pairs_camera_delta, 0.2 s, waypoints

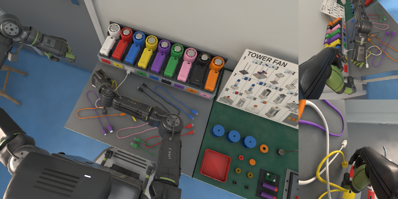R -226 -121 1020, 27 -47 84, -93 -34 11, 14, tips 17 26 106, 17 67 108, 6 44 74, -10 40 64, -22 40 58. L -355 -161 821, 0 31 95, -100 -7 3, 26, tips 16 -18 107, 16 -76 108, 6 -43 74, -10 -40 66, -22 -39 60. Base. Camera 951, 1 -32 -95

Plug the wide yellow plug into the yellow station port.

R: position x=+0 y=-5 z=-15 rotation rx=+0.0 ry=+0.0 rz=+0.0 grip=+1 thumb thumb_x=-1 thumb_y=-1 thumb_z=+0 index index_x=+0 index_y=+0 index_z=+0 middle middle_x=+0 middle_y=+0 middle_z=-1 ring ring_x=+0 ring_y=+0 ring_z=+2 little little_x=+1 little_y=+0 little_z=+1 | L: position x=+0 y=+0 z=+0 rotation rx=+0.0 ry=-0.1 rz=+0.0 thumb thumb_x=+1 thumb_y=+0 thumb_z=+1 index index_x=+0 index_y=+0 index_z=+0 middle middle_x=+0 middle_y=+0 middle_z=+0 little little_x=+0 little_y=+0 little_z=+0 | base forward=+0 left=+0 turn_left=+0.0
